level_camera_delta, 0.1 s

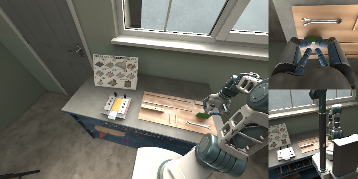R 521 615 359, 0 100 -1, -50 1 86, 23, tips 0 -21 158, 22 0 157, 0 21 157, -21 0 157. Base. Camera 728, 0 74 67, 100 0 0

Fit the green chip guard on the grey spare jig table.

R500523500500500500501t500500500i500500500m500500500r500500500 B500500500
